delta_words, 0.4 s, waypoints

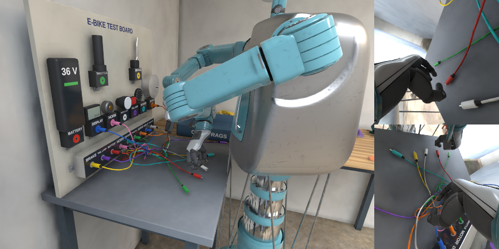R -73 333 948, -15 94 30, 5 31 -95, 12, tips 17 28 106, 17 66 108, 6 43 74. L 62 387 698, 27 95 -18, 55 0 83, 12, tips 17 -28 106, 18 -66 108, 6 -44 74. Base. Camera 429, 1 30 95, 100 -4 0

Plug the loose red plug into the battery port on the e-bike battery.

R right 0 open 1t501500500i500500500m500501499 L left 11 down 46 away 4 ccw 2 tipright 2 close 1t500500500i500500500m500500500 B500500500
